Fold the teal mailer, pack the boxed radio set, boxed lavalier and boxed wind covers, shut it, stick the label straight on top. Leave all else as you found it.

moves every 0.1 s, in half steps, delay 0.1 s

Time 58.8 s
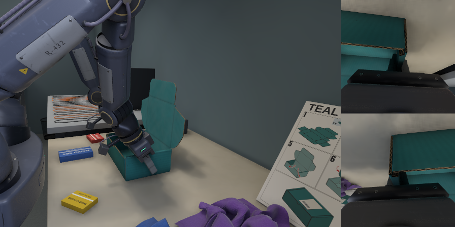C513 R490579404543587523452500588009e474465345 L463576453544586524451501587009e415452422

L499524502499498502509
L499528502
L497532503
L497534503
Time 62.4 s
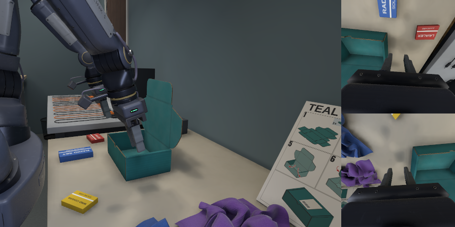C513 R480550376521597511452500588032e446444315 L437550457521597511452501588032e377435429

R489498472495500509500
L496502501
L500500500501500503500
hold
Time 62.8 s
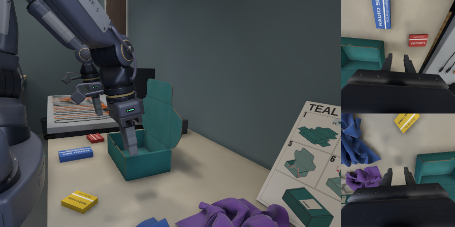C513 R478549370515598508452500588032e441442311 L431549458516598508453501588032e371435433

hold
B499500500
B490501500
B475503500
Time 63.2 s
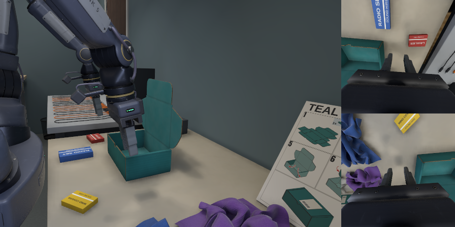C513 R478549370515599508453500588032e441442311 L431549458515599508453500588032e371435433

L492498497 B460505500
B451506500
B450505500
B458504500
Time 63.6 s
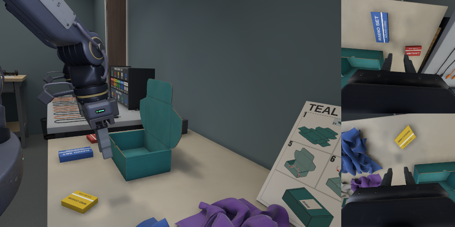C513 R462549363516598508453500588032e427442306 L415549451515599508453500588032e357435428

B474503500
hold
hold
hold
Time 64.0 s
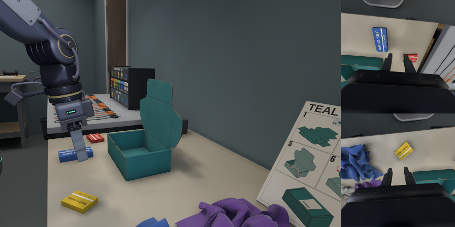C513 R453549360516598508453500588032e416442301 L406549448515598508453500588032e347435423

hold
hold
hold
hold
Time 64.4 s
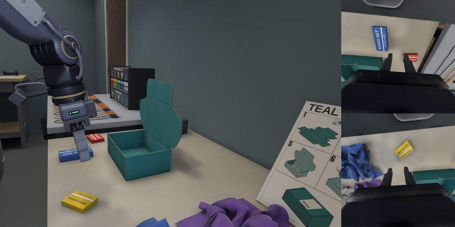C513 R454549360515598508453500588032e416442301 L407549448515599508453500588032e347435423

hold
R529498515 L517522472495498509540
R557498531 L535548445489496517540
R575502538 L546562432487496523540
R574500538 L543562435487496523540
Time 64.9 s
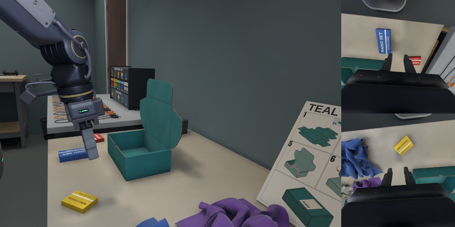C513 R459549363515598508452500588032e421444303 L410554443509599505451500587032e357436420

R571498539 L529570449489496517540
R567496539 L516576468492498510534
R544498525 L507552486
L501520496
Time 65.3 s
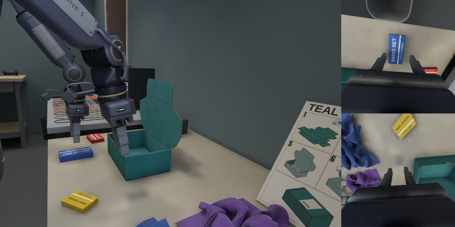C513 R475549371515599508453500588032e433450309 L417568432495600498449499586072e379445416

hold
hold
hold
hold
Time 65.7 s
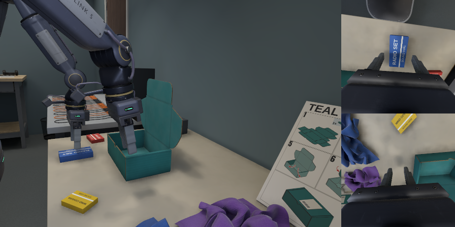C513 R477549372515599508453500588032e434451309 L417571431496600497449500586078e381446417

hold
L498528499500498500500
R497498501 L500556500
L500558500
L500538500
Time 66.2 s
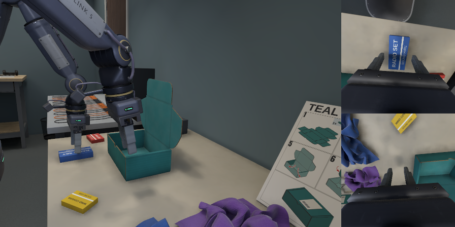C513 R477549372515598508453500588032e434451309 L418577431495600497449500586078e386449418

L498518499
L496506499
hold
L497498501500500500474
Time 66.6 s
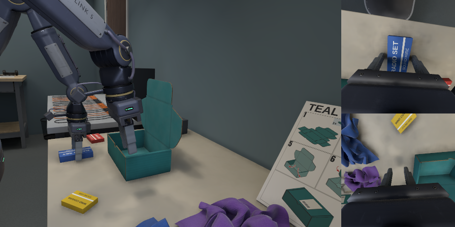C513 R477549372515598508453500588032e434451309 L418582431495600497449500586078e390452419

hold
hold
hold
hold
hold
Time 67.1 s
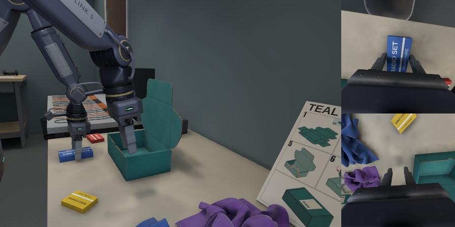C513 R477549372515598508453500588032e434451309 L418582431495600497449500586059e390452419

L498500499
hold
L498494499
L498464499
L500430500
